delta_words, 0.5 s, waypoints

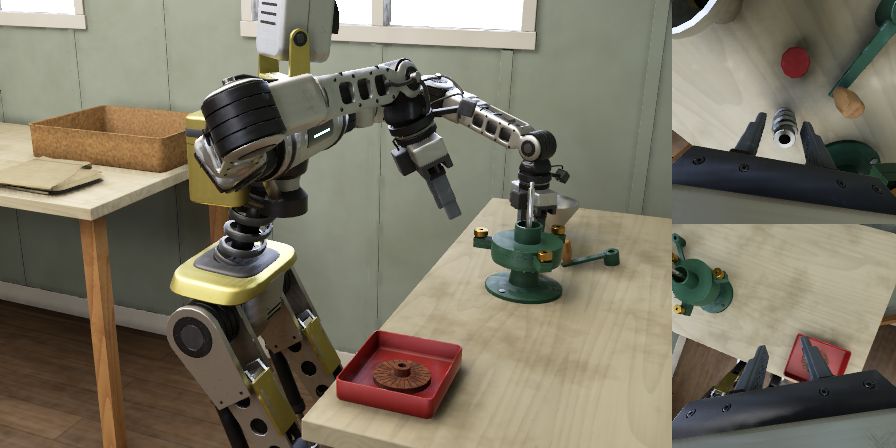R 172 362 1162, 42 91 7, 16 0 -99, 46. L 421 582 1612, 0 100 0, 32 0 -95, 48. Base. Camera 1425, 0 32 95, 100 0 0

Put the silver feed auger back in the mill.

R right 0 L right 0 close 29 B500500500
